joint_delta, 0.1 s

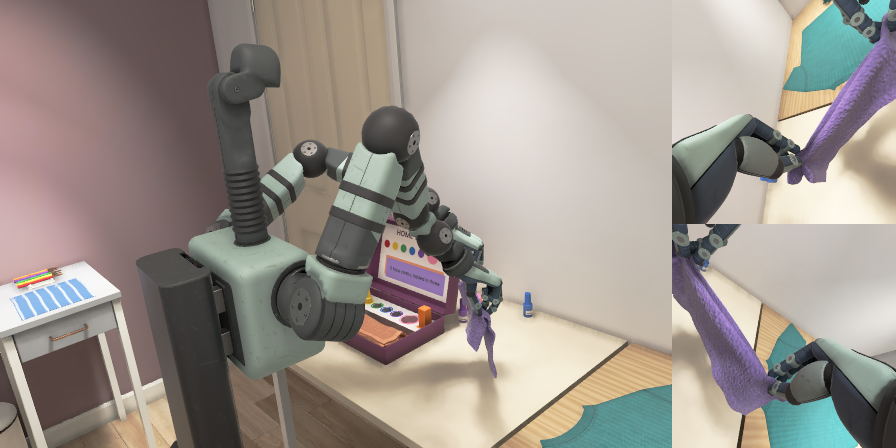R joints 156 7 26 131 41 2 34, 453 -194 239, 0 -1 -100, 90 -45 0, 2, tips 10 28 105, 21 41 105, 5 44 106, -9 36 47. L joints 123 8 53 84 28 -14 -47, 567 -43 240, -1 0 -100, -69 72 0, 0, tips 14 -29 105, 21 -42 105, 5 -39 105, -9 -36 47. Torso joints 755. Base. Camera -337 -952 798, 49 81 -30, 83 -55 -11

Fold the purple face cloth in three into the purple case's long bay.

R500501500500500499497498t508535482i494484492m498484490r500500500 L501502499501502503501500t503465481i492517491m499513491r500500500 B500500556
